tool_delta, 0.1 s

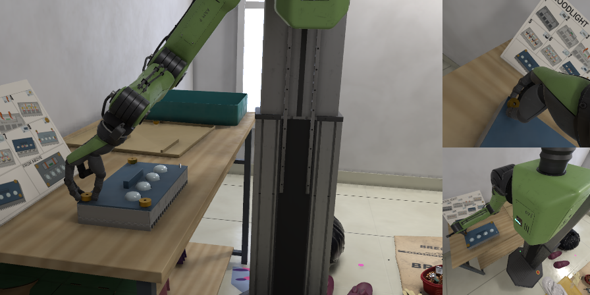R -292 395 956, 2 100 0, -99 2 10, 20, tips 19 28 124, 24 64 125, 5 62 125, -10 43 55. Base. Camera 461, 0 28 96, 100 -2 0

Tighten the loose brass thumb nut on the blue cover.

R501500501500500500504t501498500i500503500m501503500r500500500 B500500500
